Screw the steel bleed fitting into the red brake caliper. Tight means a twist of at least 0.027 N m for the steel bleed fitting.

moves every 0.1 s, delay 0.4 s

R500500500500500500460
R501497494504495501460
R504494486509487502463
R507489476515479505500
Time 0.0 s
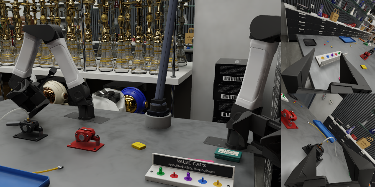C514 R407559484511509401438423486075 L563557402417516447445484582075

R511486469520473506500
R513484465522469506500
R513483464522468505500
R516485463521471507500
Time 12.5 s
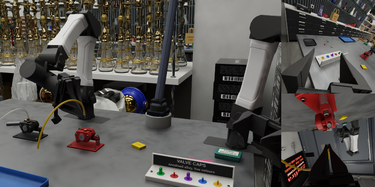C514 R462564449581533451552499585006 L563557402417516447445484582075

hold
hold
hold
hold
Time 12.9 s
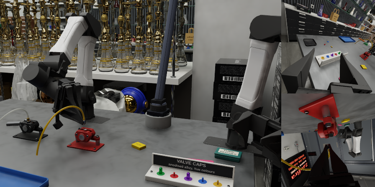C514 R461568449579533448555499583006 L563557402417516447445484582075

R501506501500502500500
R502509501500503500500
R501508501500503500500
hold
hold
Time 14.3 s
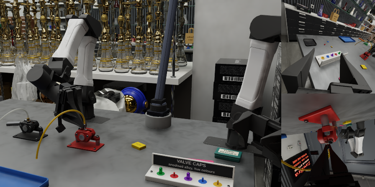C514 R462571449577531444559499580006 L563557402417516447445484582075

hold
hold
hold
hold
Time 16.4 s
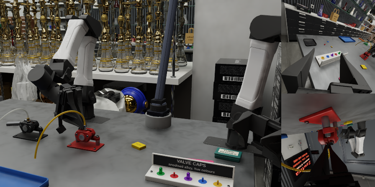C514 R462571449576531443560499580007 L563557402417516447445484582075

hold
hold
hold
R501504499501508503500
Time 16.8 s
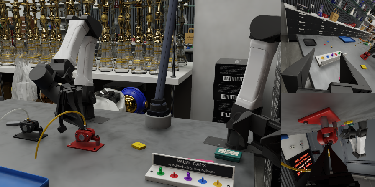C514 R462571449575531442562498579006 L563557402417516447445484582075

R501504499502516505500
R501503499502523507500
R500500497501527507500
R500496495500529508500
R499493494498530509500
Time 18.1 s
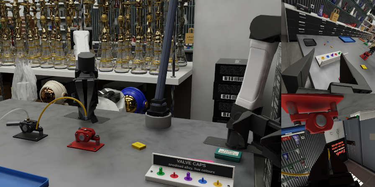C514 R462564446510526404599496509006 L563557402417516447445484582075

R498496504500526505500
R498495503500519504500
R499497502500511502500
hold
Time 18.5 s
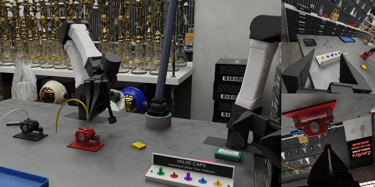C514 R462565449470529409594496467006 L563557402417516447445484582075

hold
hold
hold
hold
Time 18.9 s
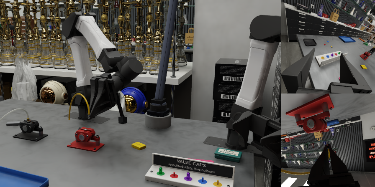C514 R463563449447528420583497444006 L563557402417516447445484582075

hold
hold
hold
hold
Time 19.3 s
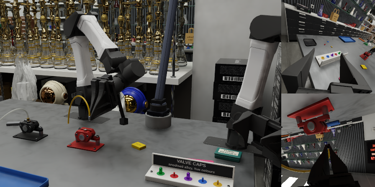C514 R463565449446529421582498443006 L563557402417516447445484582075

hold
hold
hold
hold
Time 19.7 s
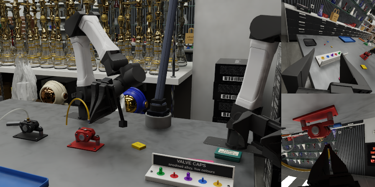C514 R462568450445531423582502442006 L563557402417516447445484582075

hold
hold
hold
R500498499501486498500
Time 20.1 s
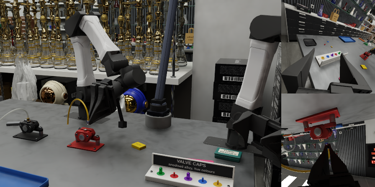C514 R461568451444531423581503442006 L563557402417516447445484582075

R498492497499472498500
R498485498496467498500
R502484495495471500500 L500500500
R504487494497473500500
R502490497497474501500
R501494499498475500500
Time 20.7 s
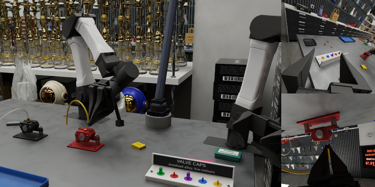C514 R461570452457536417589502455006 L563557402417516447445484582075

R500498501499475500500
R498498500499477499500
R498497499499477498500
R499499498499477497500
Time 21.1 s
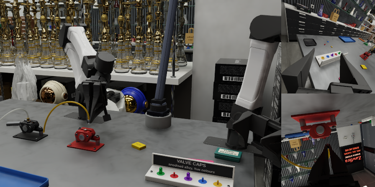C514 R462568451491537407600500491006 L563557402417516447445484582075

R499498496498477496500
R500499495498476495500
R499499495498476495500
R500498495498476496500
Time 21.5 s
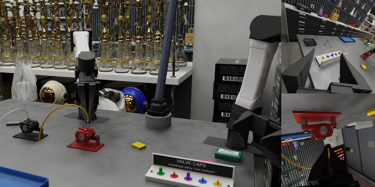C514 R462569451521538410598498522006 L563557402417516447445484582075

R500496494496476497500
R500496494496476497500
R499496495496478497500
R500498497497481497500
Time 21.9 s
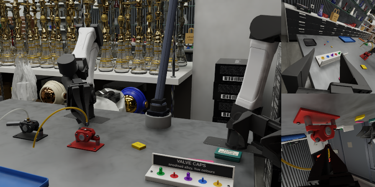C514 R463570450549537422585496552006 L563557402417516447445484582075

R500499499499486497500
R500499501500492497500
R500498501500497497500
R501498501501499498500
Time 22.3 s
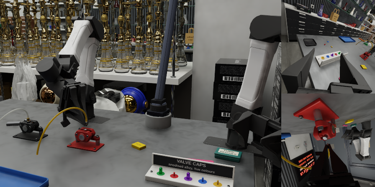C514 R463569449570536438567499574006 L563557402417516447445484582075

R501499500501500499500
R500500501501500499500
R500500501500500499500
hold
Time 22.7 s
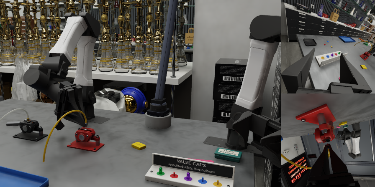C514 R463570451580535451554495584006 L563557402417516447445484582075

R499499498499500500500
hold
hold
hold
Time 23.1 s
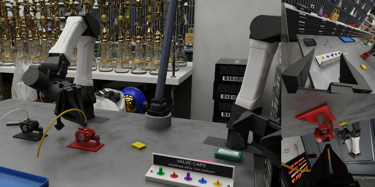C514 R463570451580534451554495584006 L563557402417516447445484582075

hold
hold
hold
hold
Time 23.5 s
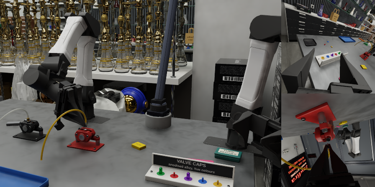C514 R462570450580534451554496584006 L563557402417516447445484582075

hold
hold
hold
hold
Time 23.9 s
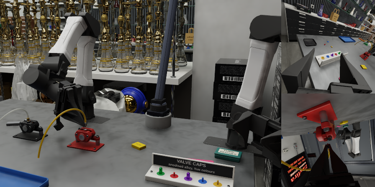C514 R462569450580534450554497584006 L563557402417516447445484582075

hold
R499501496498501501500
R500503496498503501500
R499505498499504501500
R500505500499503501500
R501503500
R501501500500501500500
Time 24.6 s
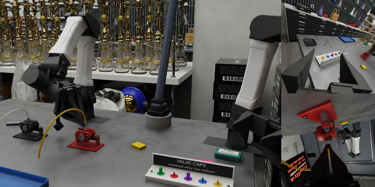C514 R462569449580534450554498584006 L563557402417516447445484582075

hold
hold
R501502501499501501500
R501503501499503500500
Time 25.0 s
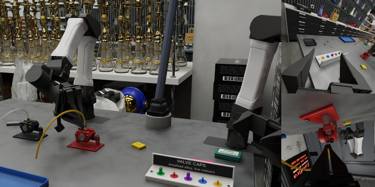C514 R462571449577533446558499582006 L563557402417516447445484582075

R500504501500503500500
R500504500500503500500
R501504500500503500500
R501504501500503500500
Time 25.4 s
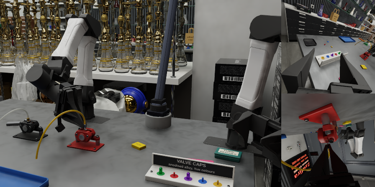C514 R462571449577533445559499581006 L563557402417516447445484582075

R500504501
hold
hold
hold
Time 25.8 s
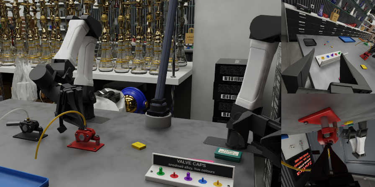C514 R462571449575531441562499578006 L563557402417516447445484582075

hold
hold
hold
R501504501501501501500
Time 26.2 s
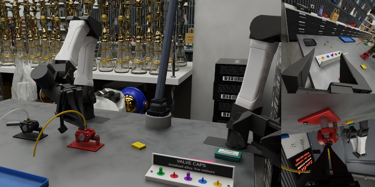C514 R462571449574531440563499578006 L563557402417516447445484582075

R501505501502504502500
R500506501502507503500
R500506501503510504500
R500507501503513504500
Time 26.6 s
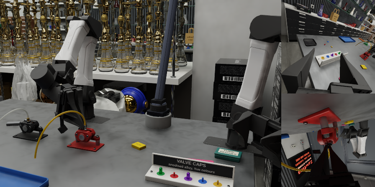C514 R462571449574531440563499578006 L563557402417516447445484582075

R500507500503515505500
R500506500503515505500
R500506500503514505500
R500505500503514504500
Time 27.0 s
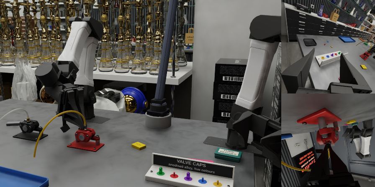C514 R462571449569531435569499572006 L563557402417516447445484582075

R500505499502514504500
R500505499501515504500
R499504499500515504500
R499504499500515504500
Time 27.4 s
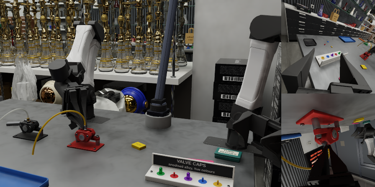C514 R461571448556533424581499559006 L563557402417516447445484582075

R499501498500515504500
R499500499500514504500
R500498499501512503500
R500497499500509502500
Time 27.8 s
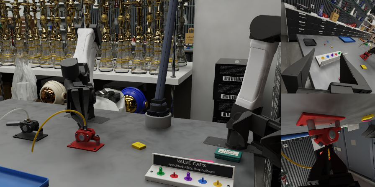C514 R461571448537533413592499539006 L563557402417516447445484582075

R500497499500505501500
hold
hold
hold
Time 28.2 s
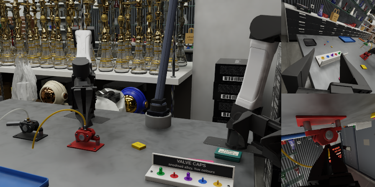C514 R461571448520534408598499521006 L563557402417516447445484582075

hold
hold
hold
hold
